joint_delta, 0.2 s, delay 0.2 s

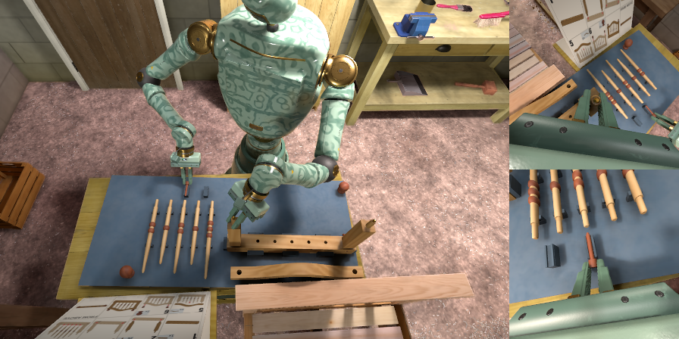R joints 29 52 -60 120 40 -70 67, 426 -193 43, 53 20 -82, 35 -94 0, 13. L joints 57 13 -32 96 77 -119 52, 594 89 281, 50 -29 -82, -50 -87 0, 15. Torso joints 368. Base. Camera 843 216 1064, -48 -15 -86, -35 93 4

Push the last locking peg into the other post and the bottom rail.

R513498506520526466510487 L499501500501499501500485 B500500500
